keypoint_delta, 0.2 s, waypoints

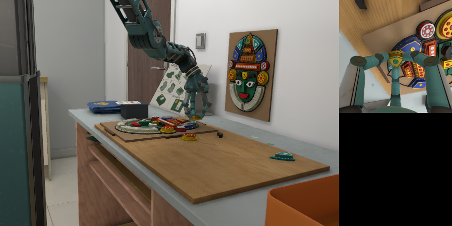R 110 224 1198, 1 100 1, -94 0 35, 35, tips 0 -25 152, 23 13 152, -22 13 152. Base. Camera 302, 1 18 98, 100 -3 0

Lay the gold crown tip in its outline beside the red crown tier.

R498501513486499509511499488t500504498i494497497m506497498 B500500500
